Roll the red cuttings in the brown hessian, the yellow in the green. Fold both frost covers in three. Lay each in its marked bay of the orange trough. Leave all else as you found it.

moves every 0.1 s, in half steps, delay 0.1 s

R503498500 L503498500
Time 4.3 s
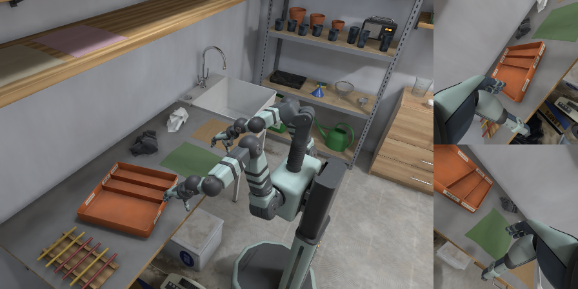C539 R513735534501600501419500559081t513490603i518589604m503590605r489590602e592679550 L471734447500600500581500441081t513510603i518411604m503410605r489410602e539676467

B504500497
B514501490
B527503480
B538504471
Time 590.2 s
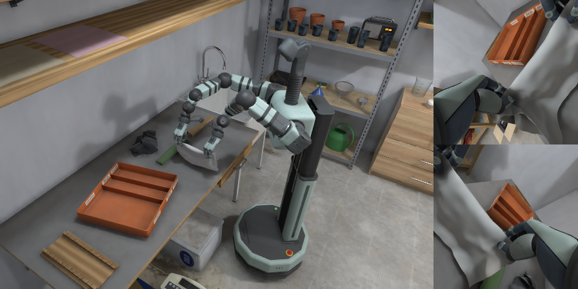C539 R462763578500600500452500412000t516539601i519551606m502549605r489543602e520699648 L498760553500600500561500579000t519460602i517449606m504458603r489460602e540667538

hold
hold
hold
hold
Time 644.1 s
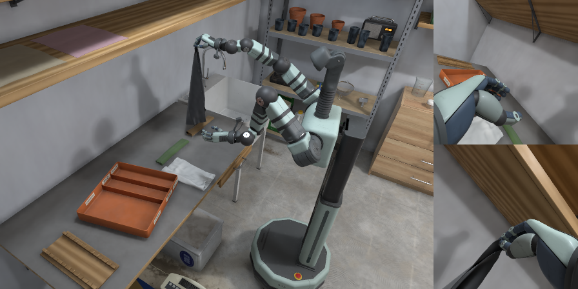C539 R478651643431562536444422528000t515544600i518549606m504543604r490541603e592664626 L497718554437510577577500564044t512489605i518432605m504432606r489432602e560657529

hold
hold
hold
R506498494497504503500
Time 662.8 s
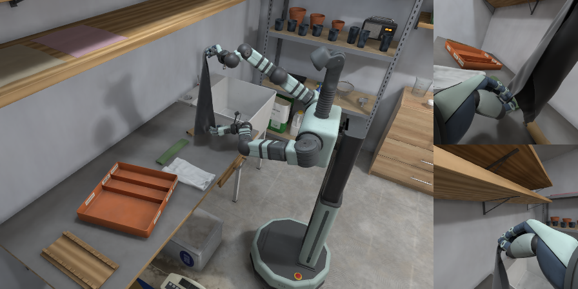C539 R493651622422546542525462589000t514545600i518549606m503543604r490540603e584665595 L500759616428525565567500575010t513469603i518448605m504444605r490447602e546730535

Lt501485495i500509497m500505498r500504500
L500498497t503474489i499515494m500507497
L500498497t504471485i499517493m500509497r500503500
L500498497m500507498r500502500
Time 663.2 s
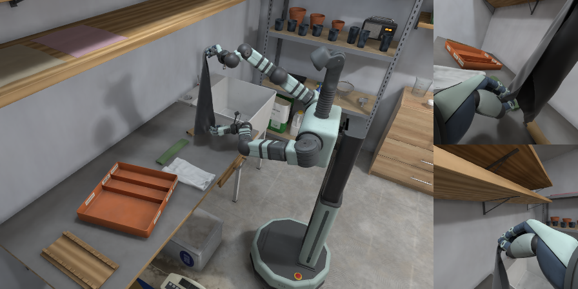C539 R493651622422546542525462589000t514545600i518549606m503543604r490540603e584665595 L500759616428525564567500575000t513462600i517452603m504449603r490449602e546730534

Lt504480488i499516493m500505498r500502500
Lt504480487i499518492m500506498r500503500
L500498497t505479487
Li501519492m501506498r500503500
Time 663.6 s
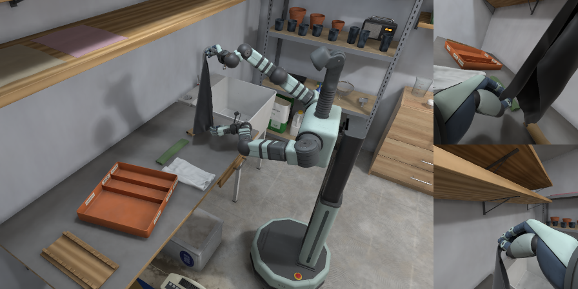C539 R493651622422546542525462589000t514545600i518549606m503543604r490540603e584665595 L500759615428525565567500575000t512459600i516451604m503451603r490451602e546730534

Lt504480488m501505498
L501498499t504480488i497518492m501506498r500502500
hold
Lt505480487i498519491r500501500
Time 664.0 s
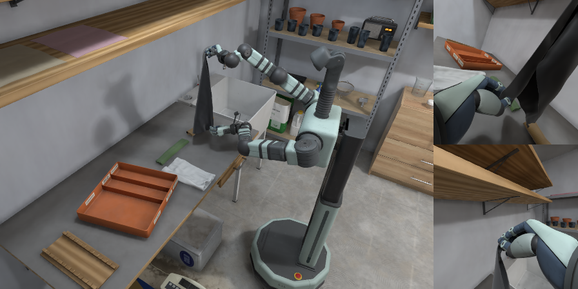C539 R493651622422546542525462589000t514545600i518549606m503543604r490540603e584665595 L500759615428525565567500575000t512457599i518452604m503453603r490454602e546730534

Lt505479487i498520491m501507498r500502500
Lm501507497
Lm500508497
Lt504478485i496520490m500508496
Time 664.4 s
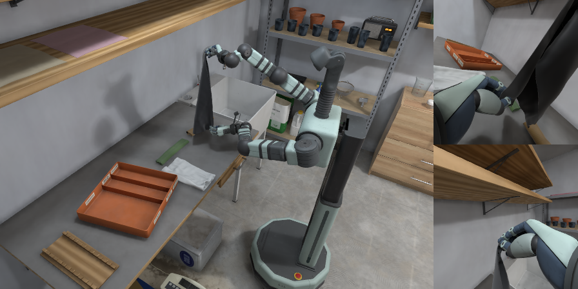C539 R493651622422546542525462589000t514545600i518549606m503543604r490540603e584665595 L500759615428525565567500575000t513457600i520453605m504453604r490456602e546730534

Lr499501500
Li496521490
hold
hold
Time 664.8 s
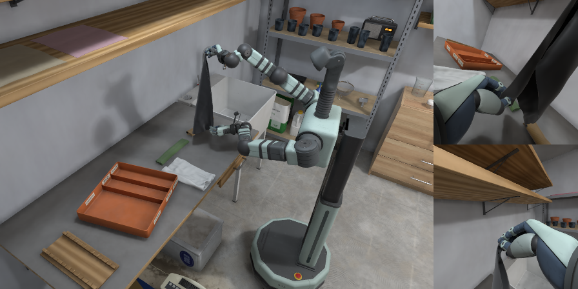C539 R493651622422546542525462589000t514545600i518549606m503543604r490540603e584665595 L500759615428525565567500575000t513457600i520453605m503453604r489457602e546730534

Lt505477485
Lm501508496
hold
hold
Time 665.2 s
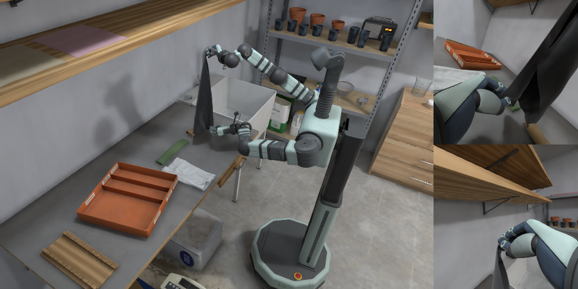C539 R493651622422546542525462589000t514545600i518549606m503543604r490540603e584665595 L500759615428525565567500575000t513457600i519453605m504453604r489457602e546730534

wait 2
R504500501503494497500 L499498496499502501500
R504500501506488494500 L496498493496504501500
R506502506510484490500 L496498490493504501500
R506502509513480487500 L495496486491504503500
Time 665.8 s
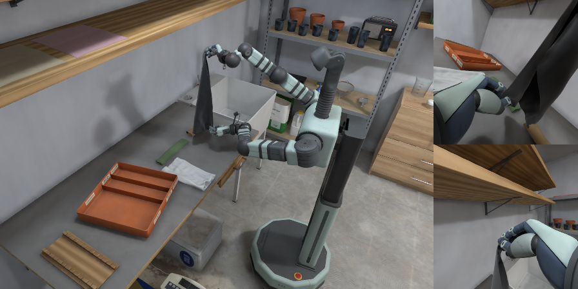C539 R493651622421547540521459589000t514545600i518549606m503543604r490540603e584665598 L499759615429526565568501574000t513457600i519453605m504453604r489457602e545729533

R507504510514476486500 L492494483490506504500
R507506510516476485500m501492496 L492494480489506503500
R507506513514476483500 L490494479489506503500
R508506511514474483500 L489490477489506503500
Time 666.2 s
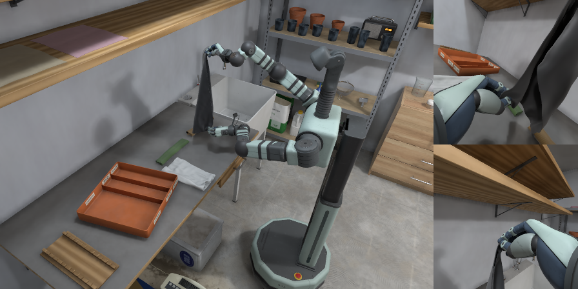C539 R493653624420552532501449586000t514545600i518548606m504543604r490540603e585665611 L497758611431529566570508571000t513457600i519453605m504453604r489457602e542728529

R508508511516474485500 L489490474489508503500
R508510514516474485500 L489490474489508503500
R508510514516474485500 L488490473486508503500
R510510513516474485500 L488488473486508503500
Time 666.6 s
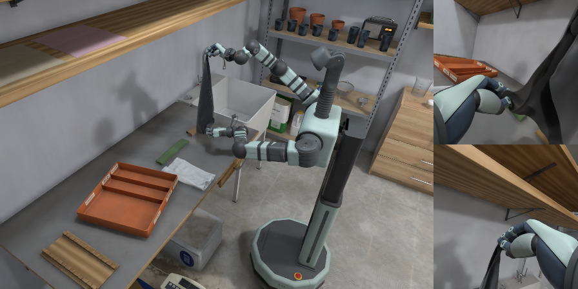C539 R494655627422558523479441578000t515545600i518548606m505543604r490540603e590667625 L495757606434534567574515566000t513457600i519453605m504453604r489457602e538725523

R510512513516474485500 L488490470486508503500
R511512514514474483500 L486490469486508503500
R511512514514474483500 L486488469484508504500
R511510514514474486500 L486488469484510504500
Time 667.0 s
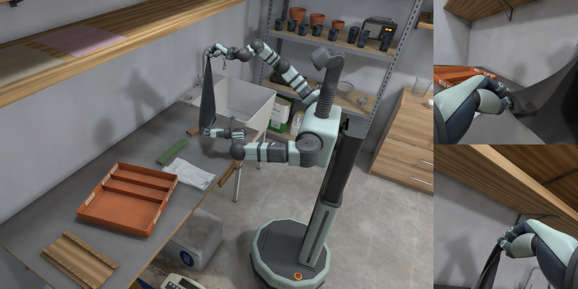C539 R496658631426566515457437564000t515545600i518549606m505543604r490540603e596669636 L491755600437540566577523559000t513457600i519453605m504453604r489457602e535721515

R511510514514474486500 L485486470487508504500
R511510514516474485500 L486488469487508504500
R511512514516474485500 L486486469486508503500
R511512514514476486500 L488486470487508501500
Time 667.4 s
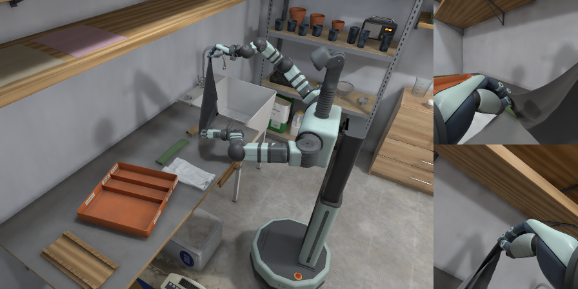C539 R497662634432573509439436547000t515545600i518549606m505543604r490540603e601670643 L488753594440545566580532551000t513457600i519453605m504453604r489457602e533716508

R508506509509486492500 L493492482493504501500
hold
hold
hold
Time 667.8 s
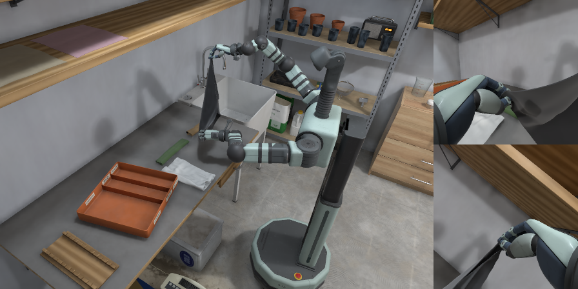C539 R499663636436576507430438535000t515545600i518549606m505543604r490540603e604671646 L486751590442549565581535547000t513456600i519453605m504453604r489457602e532713503

hold
L503498497
R500498494
hold
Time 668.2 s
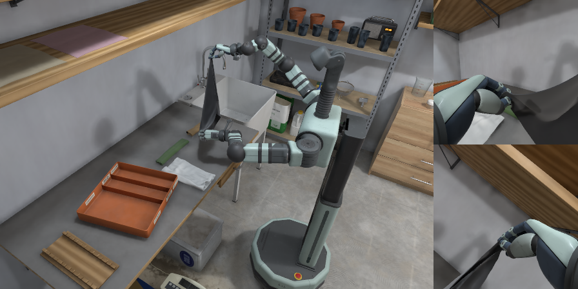C539 R499663636436577507430438536000t515545600i518549606m505543604r490540603e604671646 L486751590442549565581535547000t513456600i519453605m504453604r489457602e532713503

hold
hold
hold
hold
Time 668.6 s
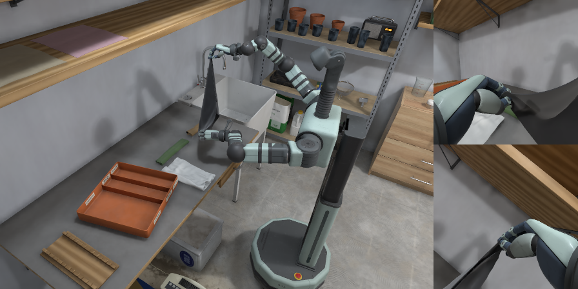C539 R498663636436576507430438536000t515545600i518549606m505543604r490540603e604671646 L486751590442549565581535547000t513456600i519453605m504453604r489457602e532713503

hold
hold
hold
R507506507507488493500e500508506 L495492483493504501500
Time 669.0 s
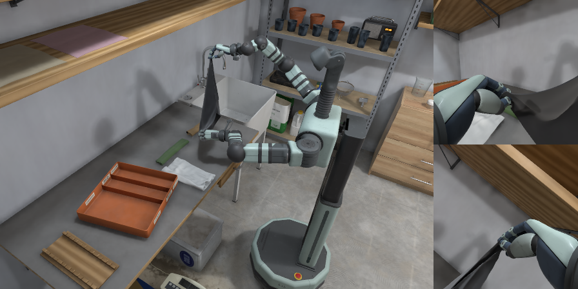C539 R498663636436576507430438536000t515545600i518549606m505543604r490540603e604671646 L486751590442549565581535547000t513456600i519453605m504453604r489457602e532713503

R512514516513478485500e504512510 L486486469487508501500
R515520521514474483500i498476488 L484480460486510503500e496476453
R518524521516474485500 L484476457482512504500e498470452
R519532526513478487500 L481472449477514505500
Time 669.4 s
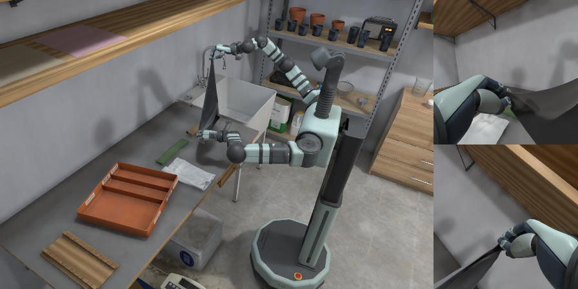C539 R501667640443582505420443519000t515545600i518549606m505542604r490540603e606673649 L484748584445554563583540539000t513456600i519453605m504453604r489457602e531708494

R522540529509484489500 L481464443474516505500
R528548526506490494500 L484458440472516505500
R532552519 L488454442470516507500
R538558513500500500500 L492446443472516508500
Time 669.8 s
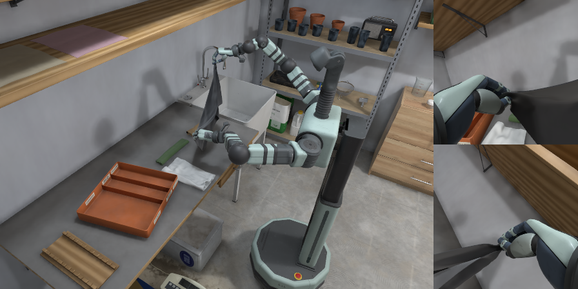C539 R505675645448585504415448507000t515545600i518549606m505542604r490540603e610677654 L480742573449563559585548523000t513456600i519453605m504453604r489457602e533699484

R541562508 L497442445472518505500
R542564503 L502442448472518505500i497521489
R542562501 L505444451470516507500
R543560495 L509446455470516507500
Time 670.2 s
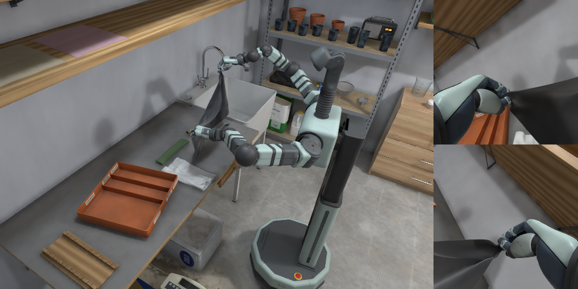C539 R513689647448585504415448507000t515545600i518549606m505542604r490540603e619686662 L479731561453572551584555501000t513456600i519453605m504453604r489457602e538689470

R541556491 L515450458472516505500e528480457
R544554488e537536518 L519452456473516507500
R547552482 L523454458472516508500
R548550478501500499500 L526456461472516505500
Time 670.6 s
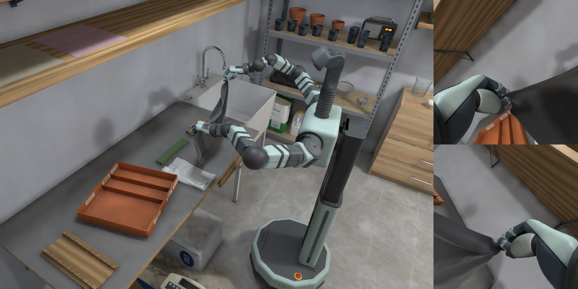C539 R522702646448585504415448507000t515545600i518549606m505542604r490540603e629694667 L482720551455580540580556479000t512456600i518453605m504453604r489457602e545684460

R548544478 L527460465474516505500
R540534481 L526468472479512504500
R529526483 L522478479483508503500
R516514490 L511488489490504501500
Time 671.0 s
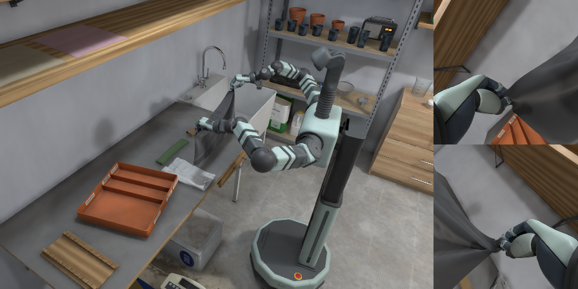C539 R532711641448585505415448507000t515545600i518549606m505542604r490540603e637698669 L488712543455584529575553460000t512456600i518453605m504453604r489457602e551680454

R506504497 L504496496
hold
hold
hold
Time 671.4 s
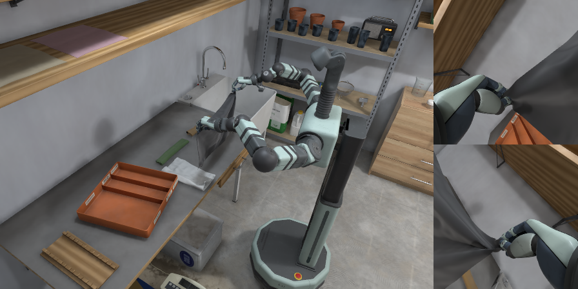C539 R533713640448585504415448507000t515545600i518549606m505542604r490540603e639699669 L489711542455586527574552456000t512456600i518453605m504453604r489457602e552679453

hold
hold
R503496500
hold
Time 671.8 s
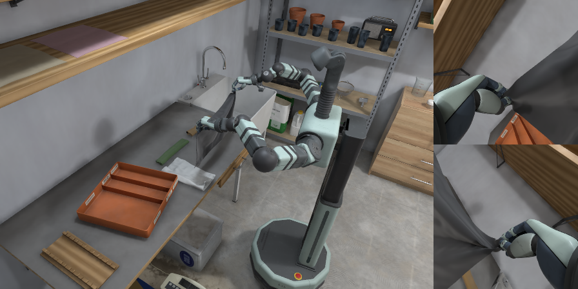C539 R533713640448585504415448507000t515545600i518549606m505542604r490540603e639699669 L489711542455585527574552457000t512456600i518453605m504453604r489457602e552679453

hold
hold
hold
hold
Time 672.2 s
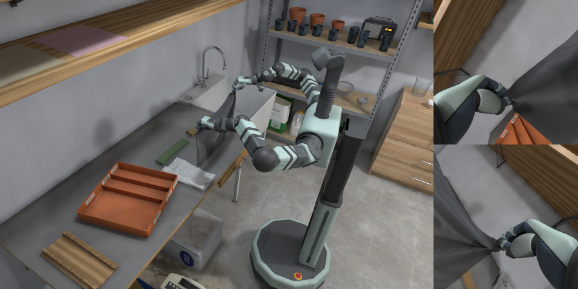C539 R533713640448585504415448507000t515545600i518549606m505542604r490540603e639699669 L489711542455585527574552457000t512456600i518453605m504453604r489457602e552679453

hold
hold
hold
hold
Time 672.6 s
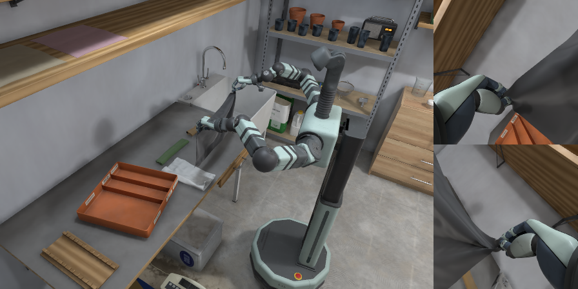C539 R533713640448585504415448507000t515545600i518549606m505542604r490540603e639699669 L489711542455585527574552457000t512456600i518453605m504453604r489457602e552679453

hold
hold
hold
hold
